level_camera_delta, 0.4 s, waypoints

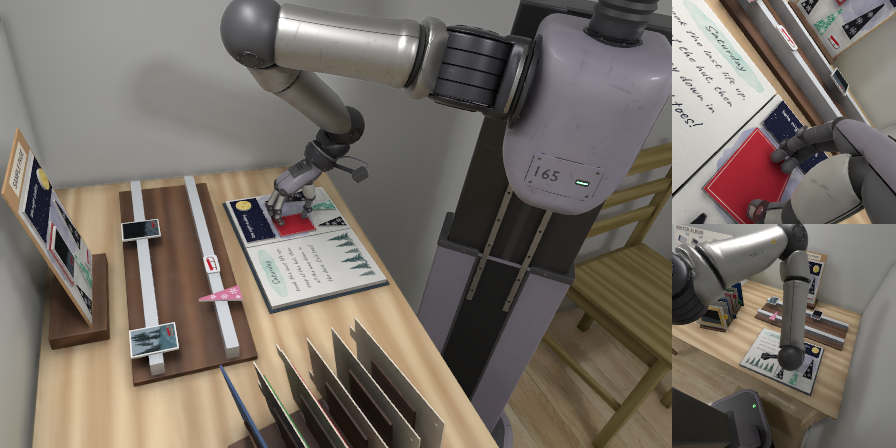R -20 597 790, 0 100 0, -91 0 -41, 36, tips 13 15 104, 20 64 105, 5 64 105, -8 34 56. Base. Camera 623, 7 61 79, 99 -11 0

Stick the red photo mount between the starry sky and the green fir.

R506495486500500499499t500500500i500500499m500500499r500500500
